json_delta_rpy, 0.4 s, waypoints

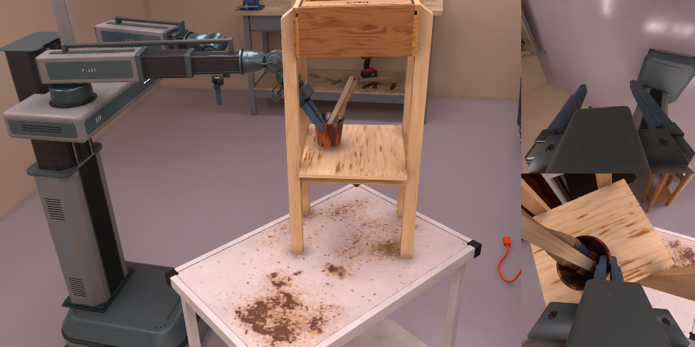R 839 -97 394, 59 -12 -80, -36 -92 -13, 6. L 415 181 380, -20 47 -86, 16 -85 -50, 80. Camera 1124 -1602 1096, -27 83 -49, 96 27 -7

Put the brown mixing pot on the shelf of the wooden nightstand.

{"right": {"position": {"x": 59.6, "y": 3.7, "z": 0.4}, "rotation": {"roll": -0.1, "pitch": -0.3, "yaw": 8.9}, "grip": 0.00}, "left": {"position": {"x": -0.1, "y": -1.0, "z": 0.1}, "rotation": {"roll": 0.6, "pitch": 0.2, "yaw": 0.0}}}
